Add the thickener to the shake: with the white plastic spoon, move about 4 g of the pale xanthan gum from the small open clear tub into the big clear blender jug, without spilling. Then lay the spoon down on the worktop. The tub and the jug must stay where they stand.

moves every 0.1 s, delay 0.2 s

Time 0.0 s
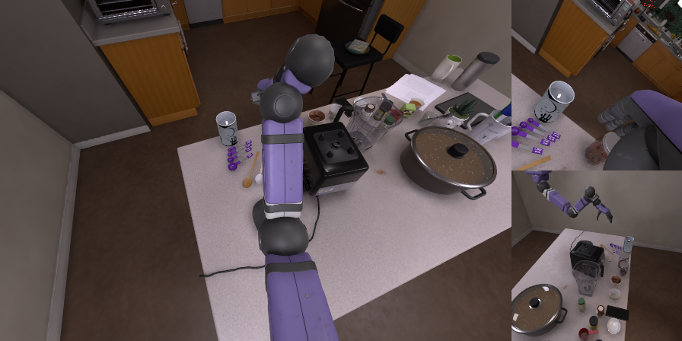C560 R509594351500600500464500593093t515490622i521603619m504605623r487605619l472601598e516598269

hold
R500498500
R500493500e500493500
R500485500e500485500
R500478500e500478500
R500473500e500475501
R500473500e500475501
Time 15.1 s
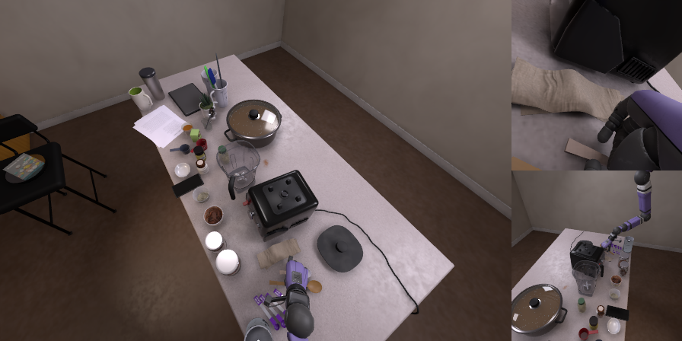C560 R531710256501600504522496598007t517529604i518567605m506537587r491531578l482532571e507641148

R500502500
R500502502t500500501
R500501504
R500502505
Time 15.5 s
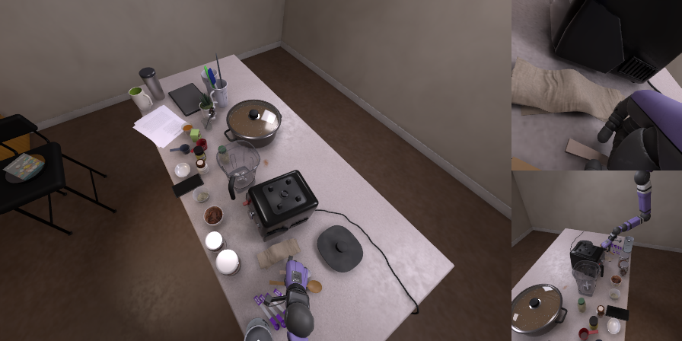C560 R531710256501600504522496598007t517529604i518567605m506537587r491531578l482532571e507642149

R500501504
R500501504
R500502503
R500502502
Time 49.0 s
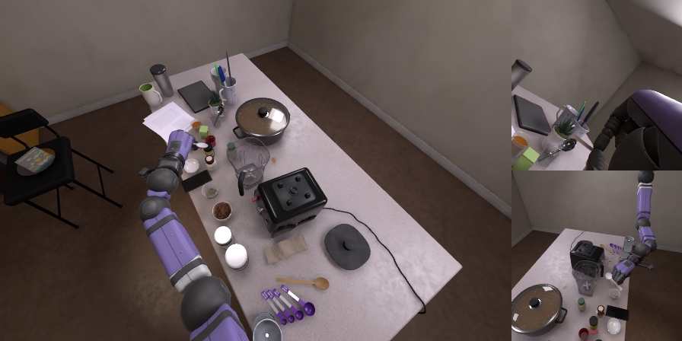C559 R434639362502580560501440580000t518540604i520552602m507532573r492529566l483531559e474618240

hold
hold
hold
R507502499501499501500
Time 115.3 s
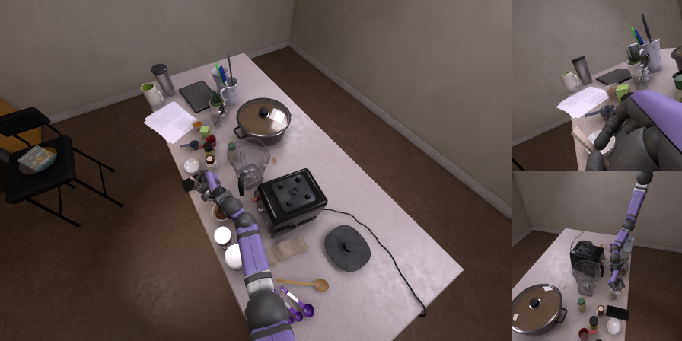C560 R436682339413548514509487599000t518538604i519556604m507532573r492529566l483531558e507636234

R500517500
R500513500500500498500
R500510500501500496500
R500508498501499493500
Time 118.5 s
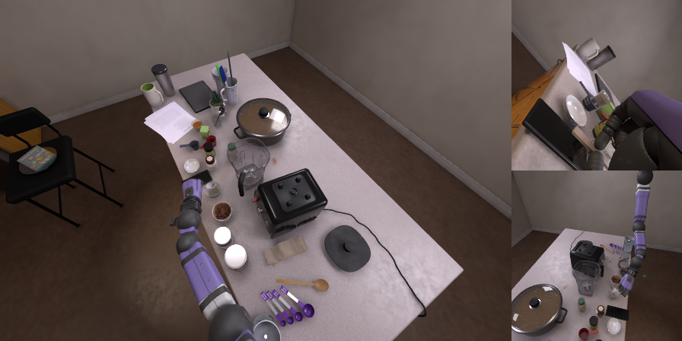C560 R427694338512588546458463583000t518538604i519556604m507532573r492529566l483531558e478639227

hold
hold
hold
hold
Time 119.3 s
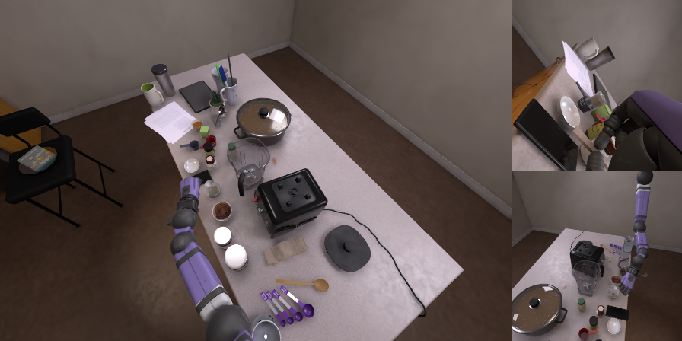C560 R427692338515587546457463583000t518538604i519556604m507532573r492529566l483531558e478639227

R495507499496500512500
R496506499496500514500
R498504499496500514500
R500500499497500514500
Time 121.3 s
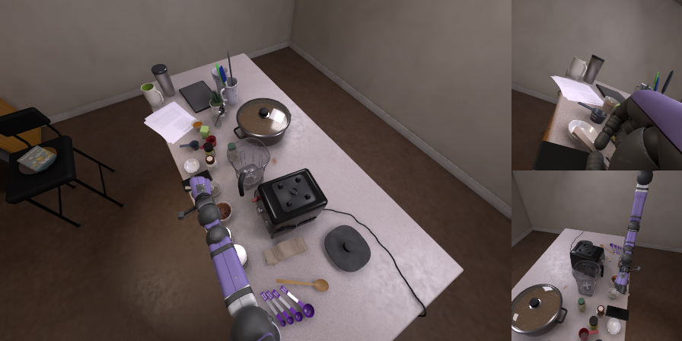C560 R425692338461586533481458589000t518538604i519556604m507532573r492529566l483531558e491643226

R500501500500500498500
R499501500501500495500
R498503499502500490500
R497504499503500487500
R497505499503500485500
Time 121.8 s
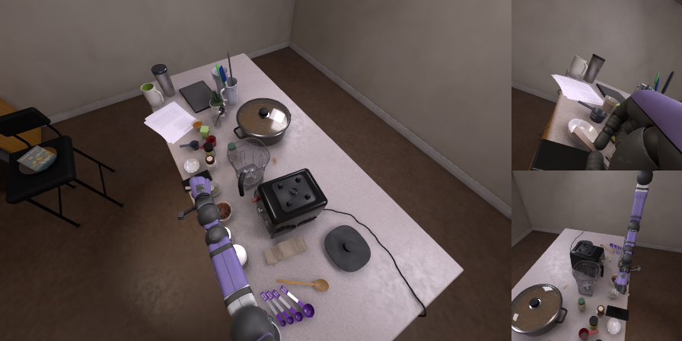C560 R425692338465587534479458588000t518538604i519556604m507532573r492529566l483531558e489643226

R497505499504500484500
R497505499504500483500
R497504499503500483500
R499500500503500483500
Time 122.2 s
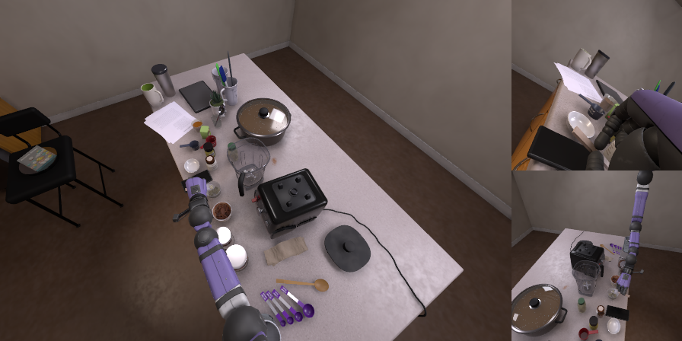C560 R425694338484591538470459586000t518538604i519556604m507532573r492529566l483531558e485641226

R501497500504500483500
R503494500504500484500
R503492501503500485500
R503494500502500488500
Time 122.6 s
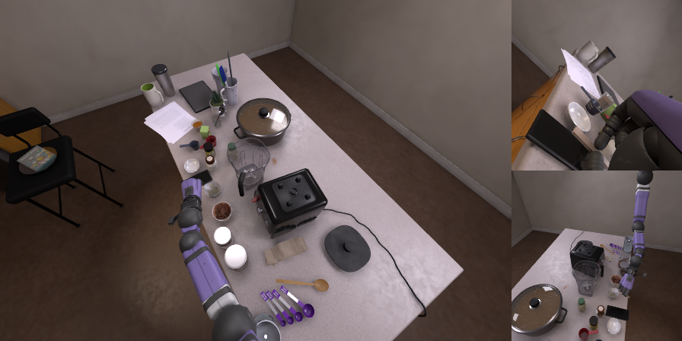C560 R425694338506590543460462584000t518538604i519556604m507532573r492529566l483531558e479639227

R502496500501500492500
R502498500501500496500
hold
hold
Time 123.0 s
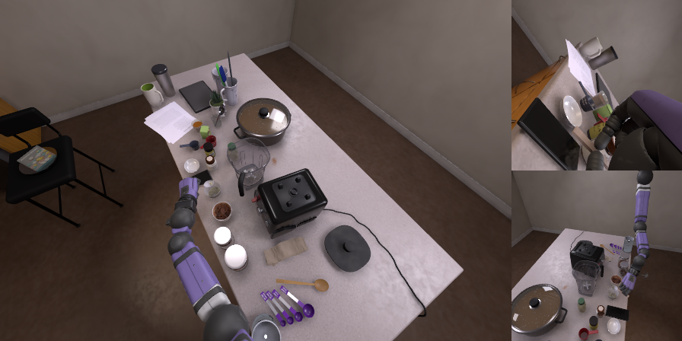C559 R434688334519587545456466583000t518538604i519556604m507532573r492529566l483531558e482634223

hold
hold
hold
R500495499500499499500
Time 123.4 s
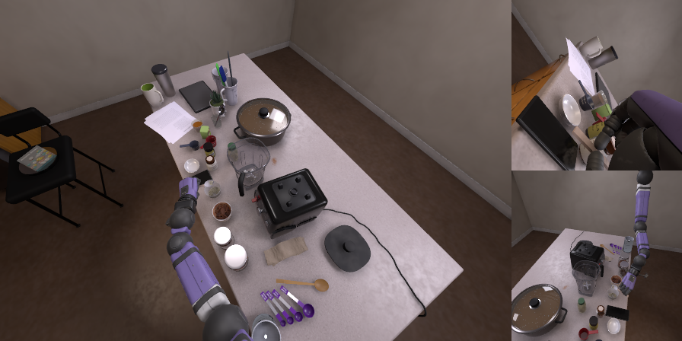C560 R427692338519587546455466583000t518538604i519556604m507532573r492529566l483531558e476638227

R501489498500496498500
R502479496500493497500
R505470495500491496500
R505460493500489497500
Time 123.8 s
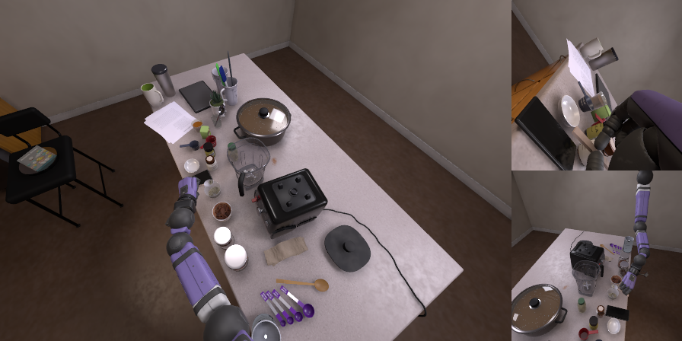C560 R427689337519586546451467581000t518538604i519556604m507532573r492529566l483531558e479640225

R507454494500489498500
R510454496499490500500
R513458501498492503500
R520466506497495507500
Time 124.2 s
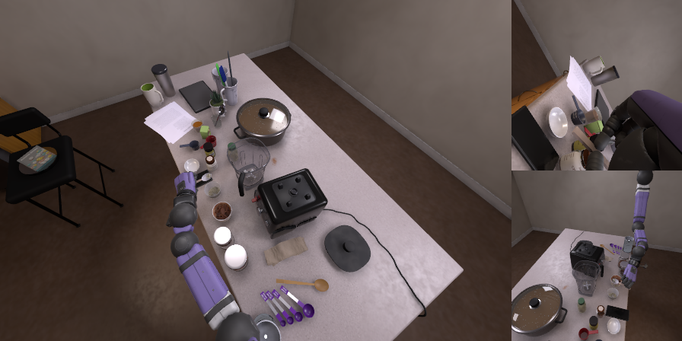C560 R430672335515586549439469573000t518538604i519556604m507532573r492529566l483531558e485643222

R526473511496498511500
R532481515495500514500
R535485518494502516500
R537488519494502517500
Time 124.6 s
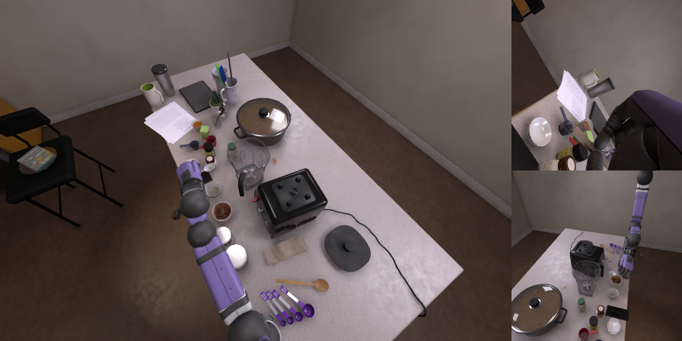C559 R444655333503589546439465571000t518538604i519556604m507532573r492529566l483531558e498640221

R536488519494502518500
R533489517495502518500
R528489515496503518500
R523491511497503519500
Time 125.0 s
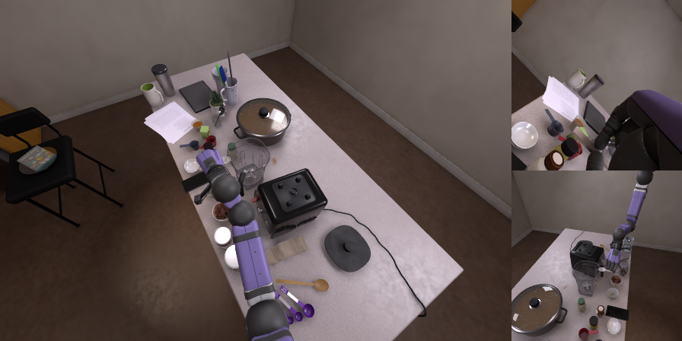C559 R458650341483591539450458576000t518538604i519556604m507532573r492529566l483531558e508637228

R519491509497503520500
R518493507498503520500
R517492507499504519500
R516493506499504519500
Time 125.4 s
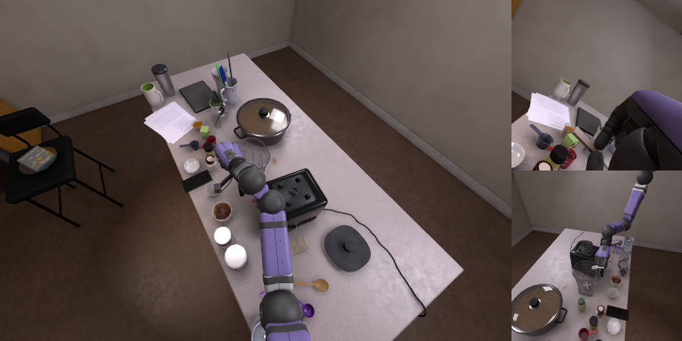C559 R466646345461585536466450580000t518538604i519556604m507532573r492529566l483531558e515636231

R515492507499504520500
R516493507499504520500
R516493507499504520500
R515494506498503519500
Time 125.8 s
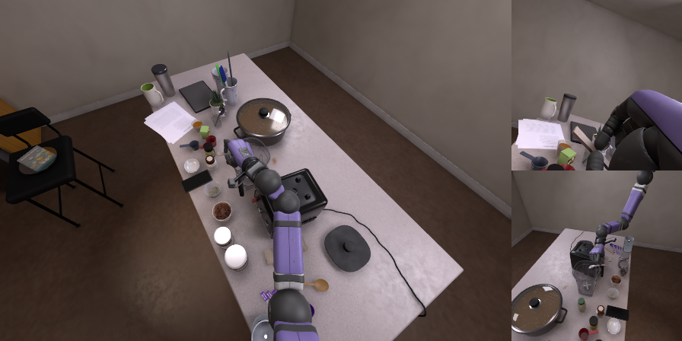C560 R466646352441572537484445582000t518538604i519556604m507532573r492529566l483531558e513641235

R515493506497503519500
R514493507496503519500
R514493507494502519500
R513493507492501518500
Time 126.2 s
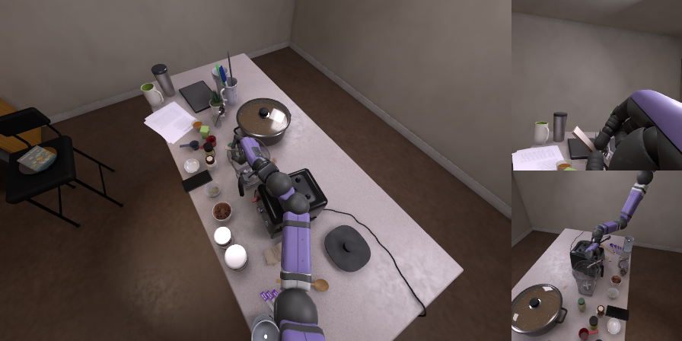C560 R471643355426555538503446584000t518538604i519556604m507532573r492529566l483531558e516640235

R513493507491501517500
R512495507491500517500
R513495507491500518500
R513495507491500518500
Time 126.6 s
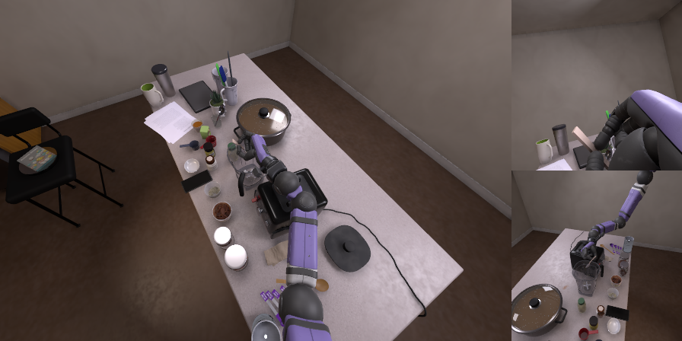C560 R476640357414539534517458589000t518538604i519556604m507532573r492529566l483531558e519638238

R512497506491500518500
R513498506491500517500
R513500506491500517500
R512502507491500518500
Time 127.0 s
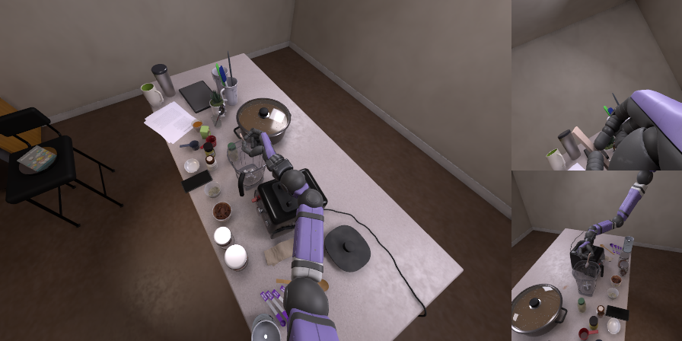C560 R481637360407520530525475594000t518538604i519556604m507532573r492529566l483531558e522635242

R513502507491501518500
R513503507491500517500
R513503506491500517500
R511502507492500516500
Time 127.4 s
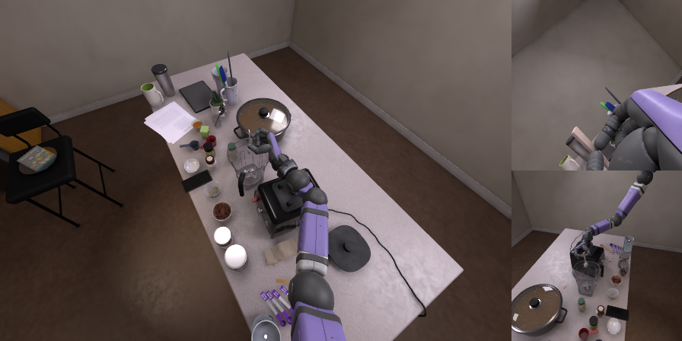C559 R493633358405500530530495595000t518538604i519556604m507532573r492529566l483531558e530628240

R509503504493500514500
R507501504495500510500
R505501502497500506500
R502501501
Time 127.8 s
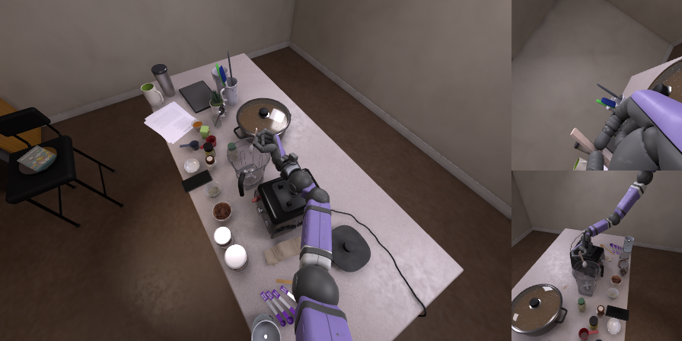C560 R498634363406483529527511596000t518538604i519556604m507532573r492529566l483531558e535627247

R501500501499500501500
hold
R500500500
hold
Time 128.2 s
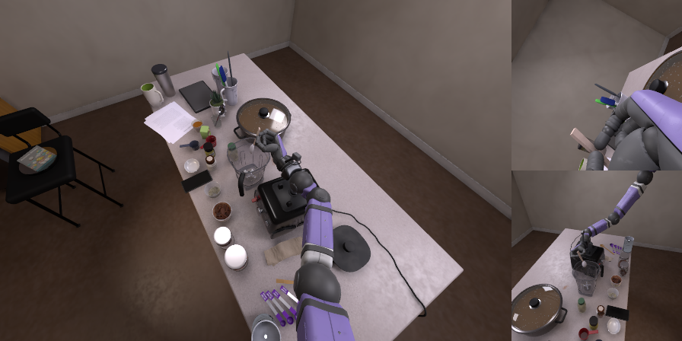C560 R491637365407479530527515595000t518538604i519556604m507532573r492529566l483531558e527629248

hold
hold
hold
hold
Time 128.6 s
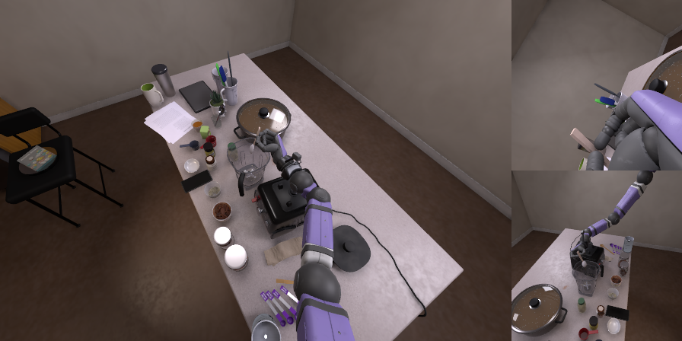C560 R491638365407480530527515595000t518538604i519556604m507532573r492529566l483531558e527630248

hold
R503497498502500498500
R507494494504501495500
R514490489506501490500
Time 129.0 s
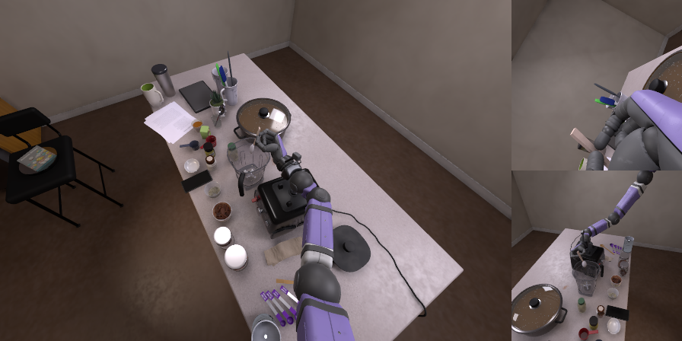C560 R491638365407480530527515595000t518538604i519556604m507532573r492529566l483531558e527630248

R518488484508501487500
R523486481509502484500
R523489479509503483500
R524490477509503483500
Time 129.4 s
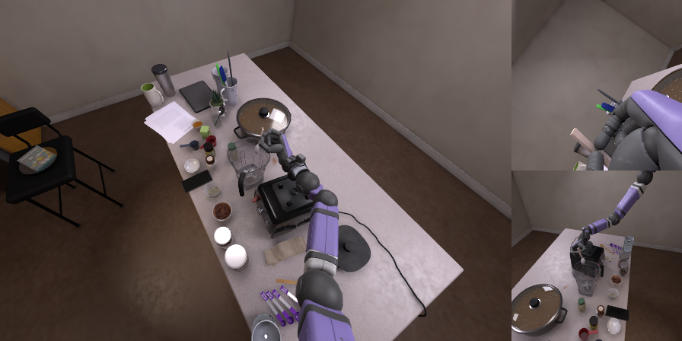C560 R497634360405491530530501595000t518538604i519556604m507532573r492529566l483531558e529634242

R524492477509503483500
R524494475509504483500
R523496475508505483500
R523498474507506483500
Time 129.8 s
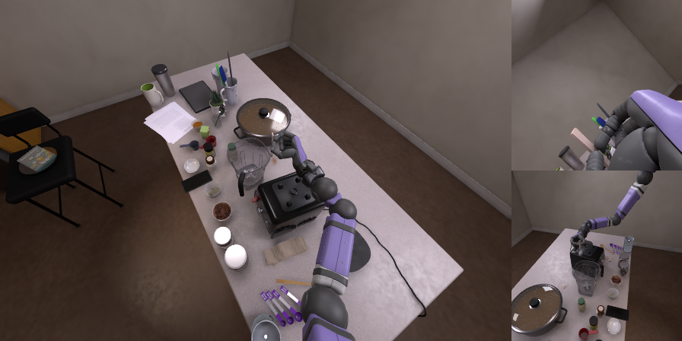C559 R514626347407510536533482592000t518538604i519556604m507532573r492529566l483531558e537635228

R523500474507506483500
R523502473506507483500
R523502474505507483500
R522504473504508482500
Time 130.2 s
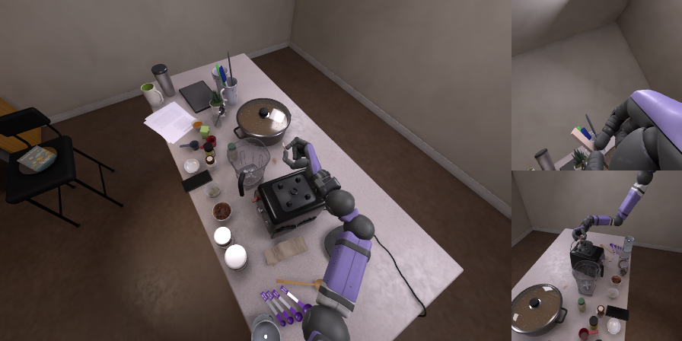C559 R523626336415528545534464587000t518538604i519556604m507532573r492529566l483531558e537640218

R522506473504508482500
R521508471503508483500
R521509472502508483500
R519511471500509483500
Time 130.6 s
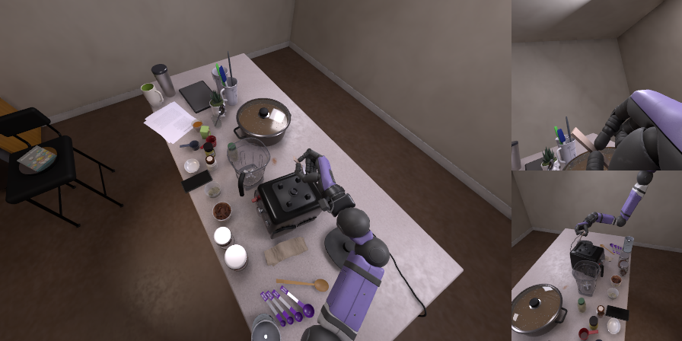C560 R527633330430544556533451580000t518538604i519556604m507532573r492529566l483531558e529649212

R518513471499509483500
R518515470498509483500
R518518470497509483500
R516522469495509483500
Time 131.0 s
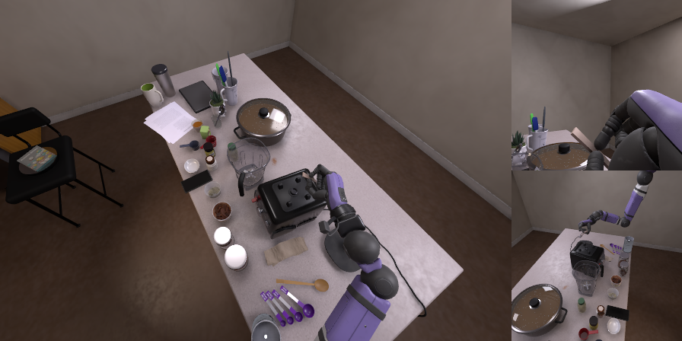C560 R535638319450559564530443576000t518538604i519556604m507532573r492529566l483531558e523652201

R514525469494509484500
R512529468491508485500
R509534468489507486500
R506538468487506487500
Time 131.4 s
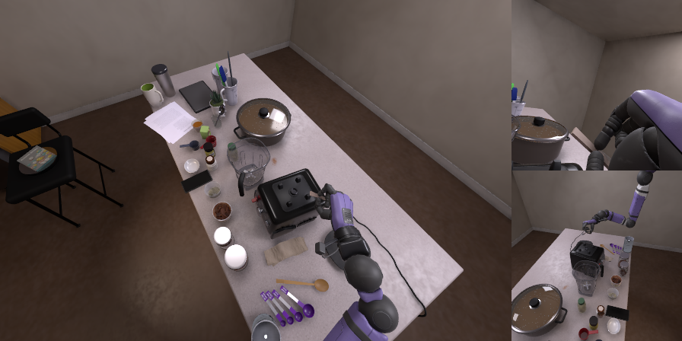C560 R543648306474572564526441577000t518538604i519556604m507532573r492529566l483531558e514654190

R502542467486504488500
R499544467485503490500
R496545468484501492500
R493545469483500494500
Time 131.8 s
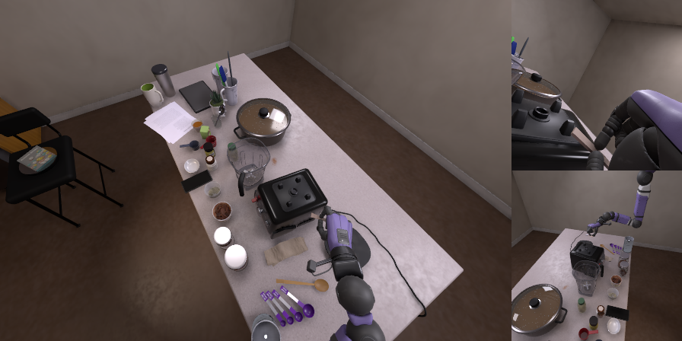C560 R545664293492586551522452585000t518538604i519556604m507532573r492529566l483531558e503654180

R491544469483499495500
R487544469483498496500
R485543469484497497500
R484542470485496498500
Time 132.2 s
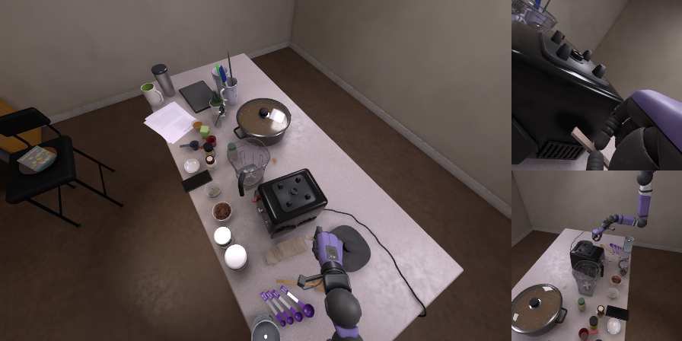C560 R543683279500595530518471594000t518538604i519556604m507532573r492529566l483531558e496652173

R485540472486495499500
R489538479489496499500
R493535487493498500500
R496531494
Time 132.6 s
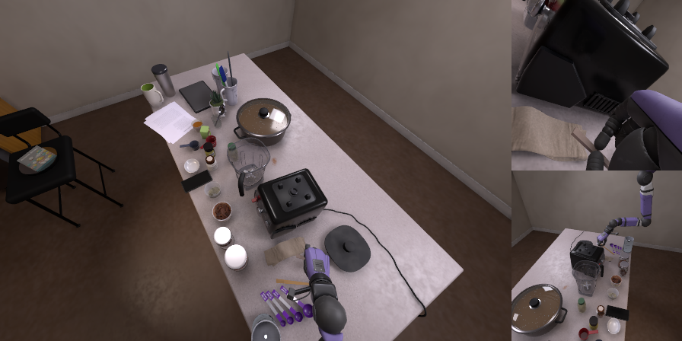C560 R537700266501599510512490599000t518538604i519556604m507532573r492529566l483531558e492650167

R499526499499500500500
R500519500
R501513500
R500508500
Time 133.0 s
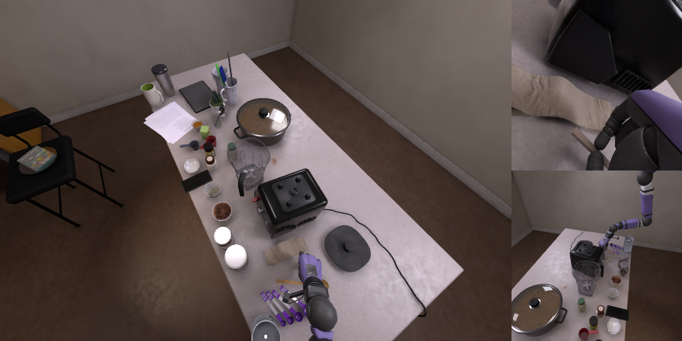C560 R535711264501600506511494599000t518538604i519556604m507532573r492529566l483531558e493650166

R500505500
Rt500501500i501494495
hold
R500501500
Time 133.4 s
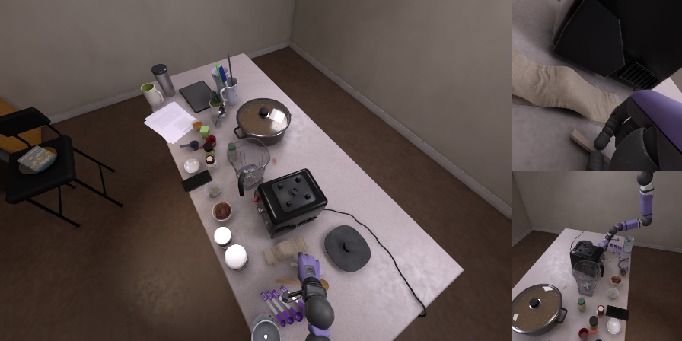C560 R535715264501600506511494599000t518538603i519556604m507532573r492529566l483531558e493650166

hold
Ri501496498
Rt500501500i500499499r500500499
Rt500499500i500501500r500499500
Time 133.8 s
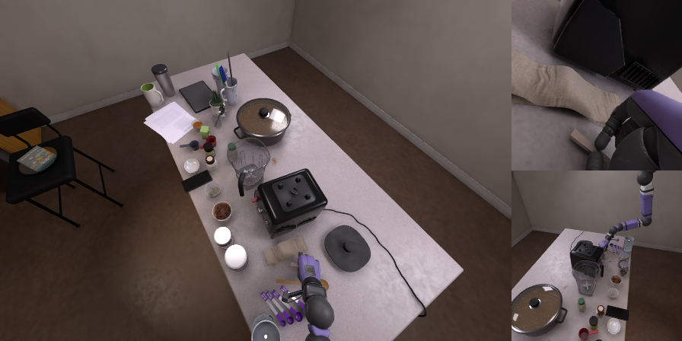C560 R536715264501600506511494599000t518537604i519555603m507532573r492529566l483531558e493650166

Rt500497501i500502501r499500500
Rt500496501i499503501r500500499
Rt500495500i499505501r500501500
Rt500494500i498510502m500502505r500500503l500500502
